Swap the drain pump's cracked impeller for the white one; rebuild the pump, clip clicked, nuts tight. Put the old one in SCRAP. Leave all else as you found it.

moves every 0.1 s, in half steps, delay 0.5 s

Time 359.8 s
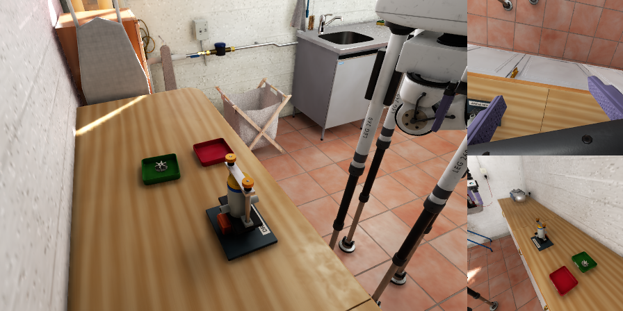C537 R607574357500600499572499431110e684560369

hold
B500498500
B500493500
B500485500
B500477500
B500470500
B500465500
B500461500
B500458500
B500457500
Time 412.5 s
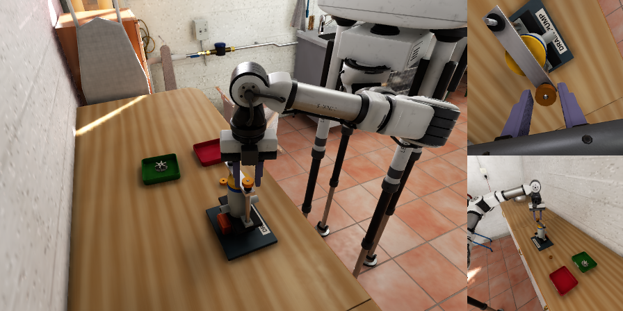C537 R507609368499600499600500494034e594574374

R500500500498566499500
R500500500500528500500
hold
R500500500500500500466
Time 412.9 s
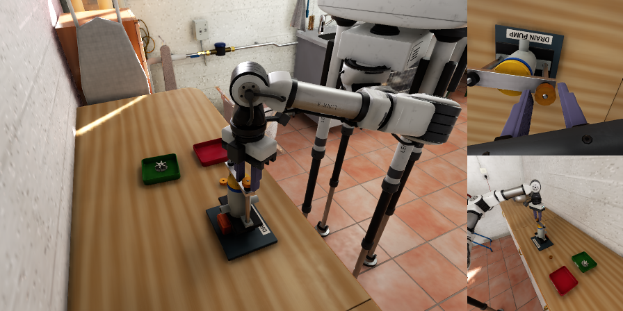C537 R507609369499600500563500422034e594573374

hold
R500500500
hold
hold
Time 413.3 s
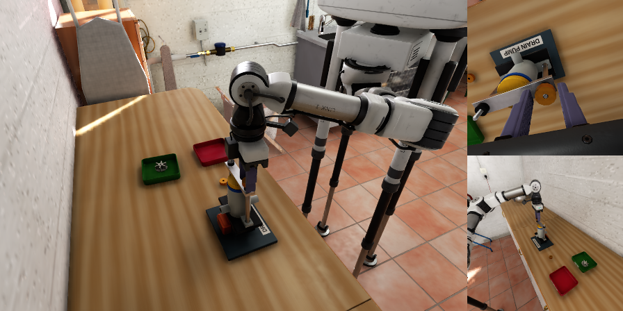C537 R506609369500600500528500404034e593575373

hold
R500500500500492500500
R500500500500458500500
R500500500500418500500
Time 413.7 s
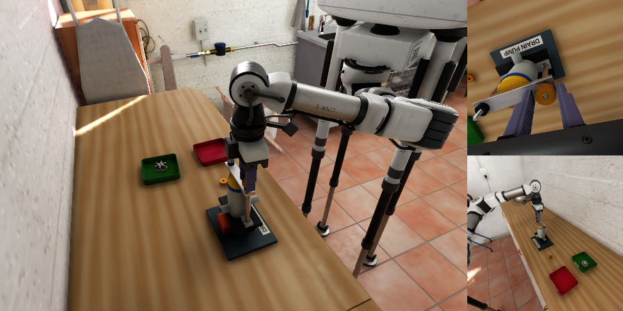C537 R507609368500600499528499404026e593575373

R500500500500392500500
R500500500500384500500
R500500500500382500500
R499500502500380500500
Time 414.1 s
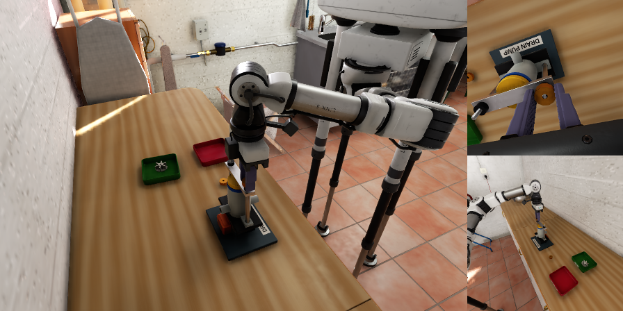C537 R507609368500600499532499405026e593575373

R499500502502380501500e508466512
R499500502502380501500
R500500500500380500500e504474511
R499500502500380500500e501496503
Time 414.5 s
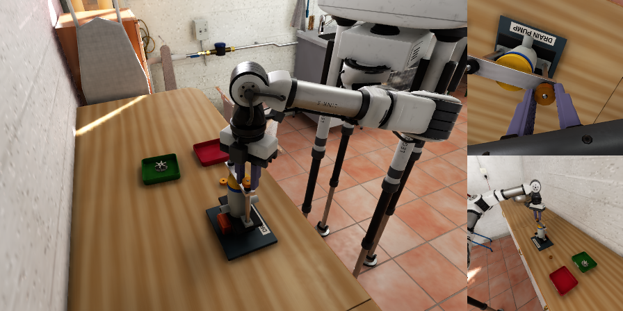C537 R507609368500600499587500451026e594571374

R499500502500380500500
R499500502500380500500e499506497
R497500501499380502500
R497500501499380502500e500510496
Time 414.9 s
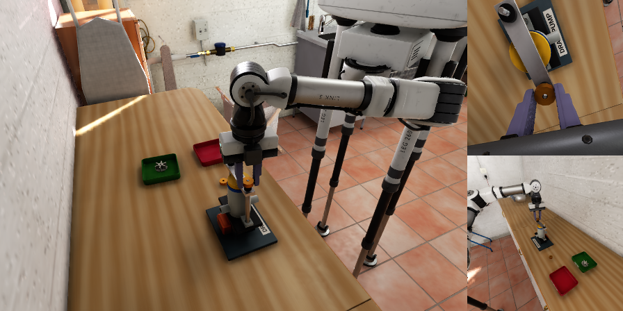C537 R507609368500600499595500532026e595565377

R498500499499380502500e499506497
R498500499500380500500
R498500499500380500500e500500500
R498500499499380502500
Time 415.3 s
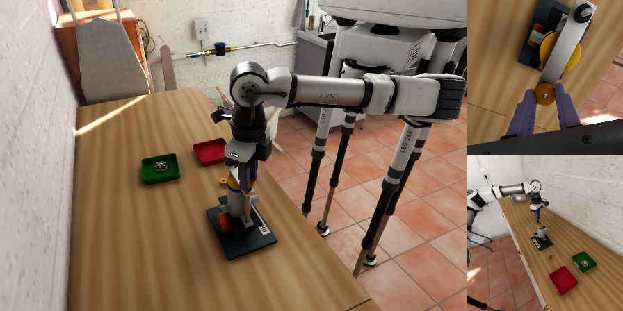C537 R507609369500600499540500592026e595563377

R498500499499380502500e501504498
R498500499500380500500e498502499
R498500499500380500500e498502499
R498500499500380500500e499504497
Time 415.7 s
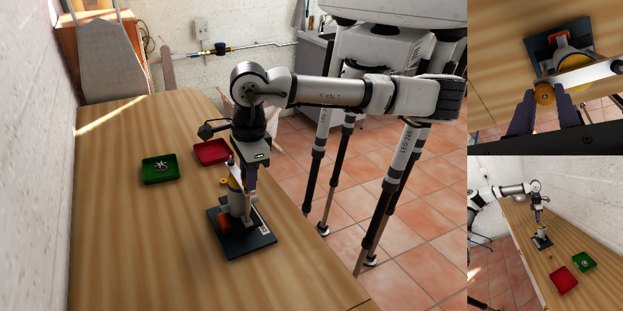C537 R507609369500600500459500591026e595564377

R499500497500378500500
R499500497500378500500e499506497
R501500498498380499500e500502500
R501500498500382500500
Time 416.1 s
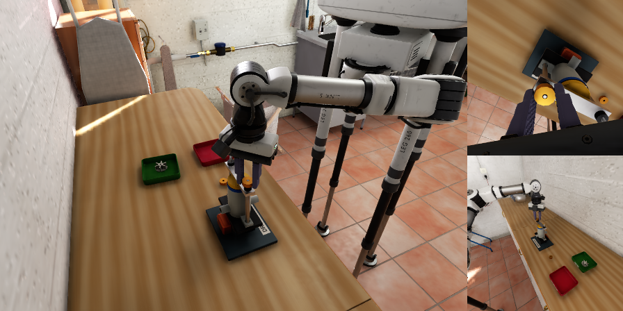C537 R507609369500600500405500531026e595564377

R501500498500384500500
R501500498500394500500
R501500498500432500500
R501500498500472500500
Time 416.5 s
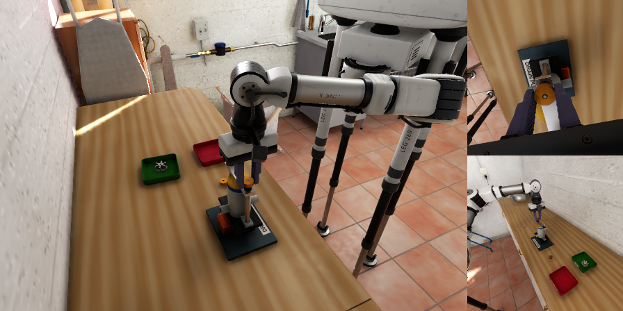C537 R507609369500600500413500450026e595563377

hold
hold
R501500498500500500510
R501500498500500500508
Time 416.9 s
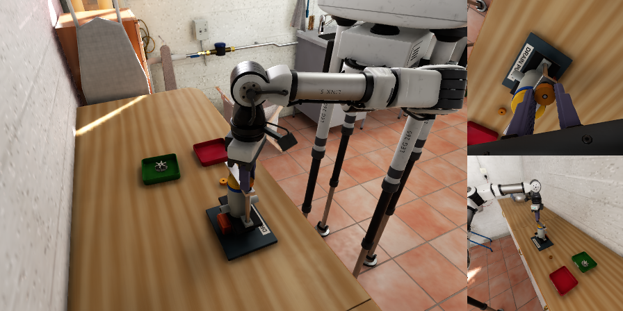C537 R506609369499600500471500404026e596560379

hold
hold
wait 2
R499500502500508500500
R499500502500542500500
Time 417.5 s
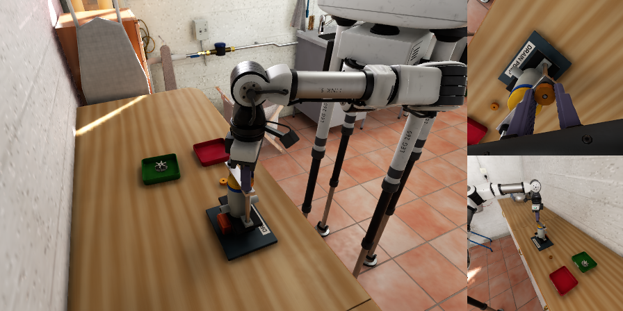C537 R506609369499600500477500403026e596559379

R500500500500582500500
R500500500500608500500
R500500500498616499500
R499500502498620499500e493534486
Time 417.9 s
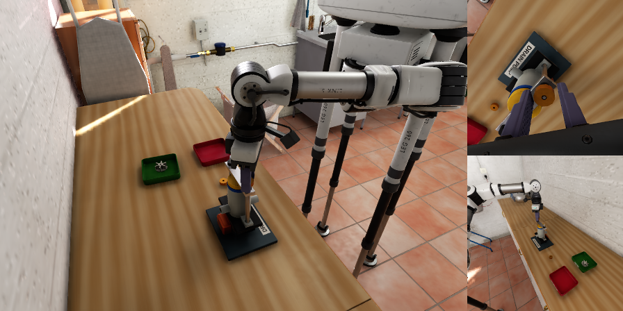C537 R507609368499600500476500403034e596559379

R500500500498620499500
R500502500501620498500
R500500500500620500500
R500500500500620500500
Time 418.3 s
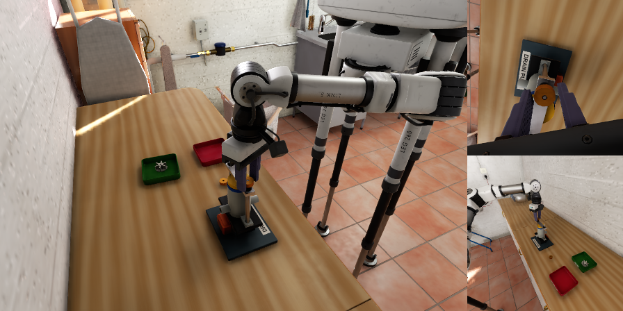C537 R506608369499600500428500431034e596562378

R500500500500620500500
R500500500500620500500e494506498
R500500500500620500500
R500500500500620500500e501506498
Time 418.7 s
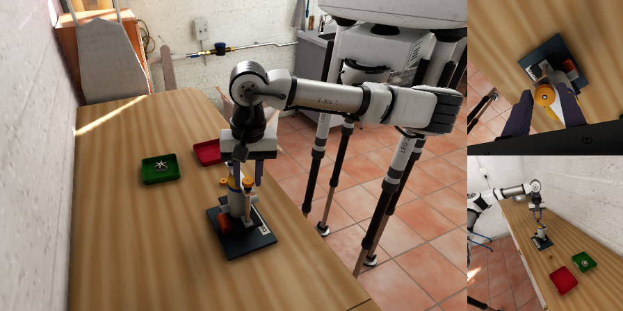C537 R507609369500600500400500507034e594569375

R499502502500620500500e499494502
R500500500500620500500
R502500501500620500500
R500500500500620500500e498502499
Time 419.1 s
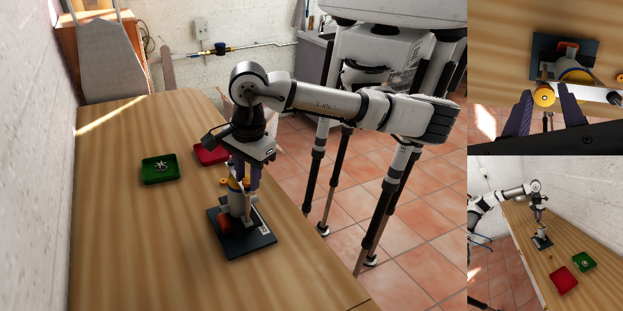C537 R506608368500600499438500579034e594573374

R498500499500620500500e503488503
R500498500500620500500
R502500501500620500500e500500500
R500502500500620500500e502496501
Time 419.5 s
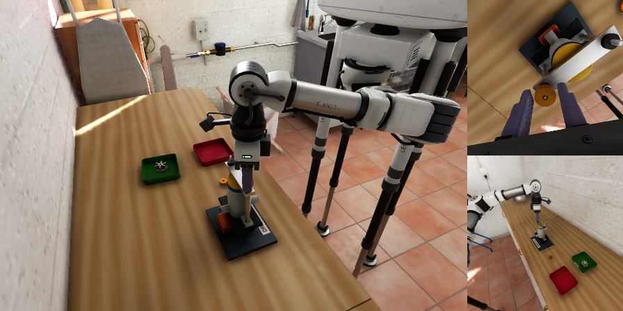C537 R507608369500600499517501599034e594572374

R501500498500620500500
R500500500500620500500e500500500
R500500500500620500500e501494503
R500500500498620499500
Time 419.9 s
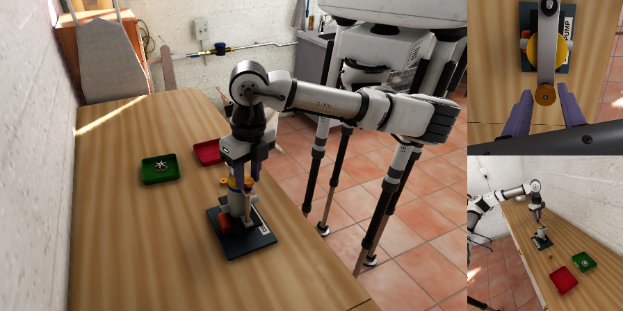C537 R507608369500600500584500554034e594573374

R499500502500620500500
R499500502500616500500
R498500499500604500500
R500500500500568500500
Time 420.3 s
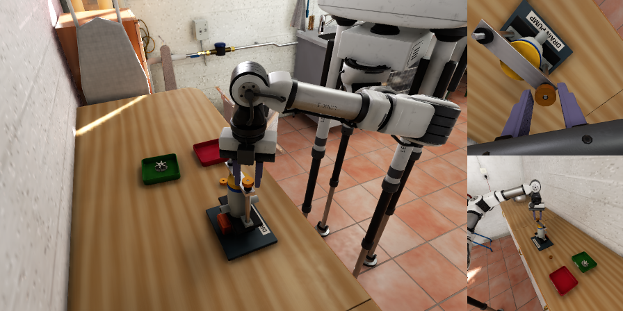C537 R507609369500600500596500474034e594573374

hold
hold
R500500500500500500467
hold
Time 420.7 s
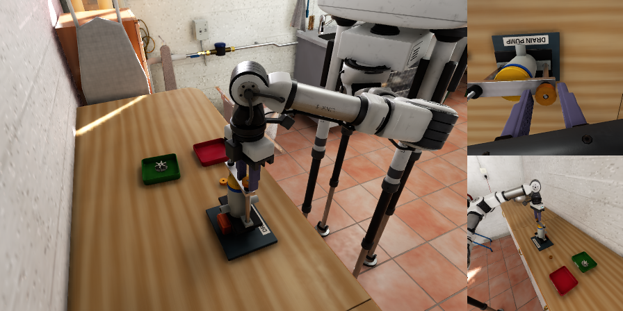C537 R507608369500600500547500412034e593575373

hold
hold
hold
hold
R500500500500492500500e501488503
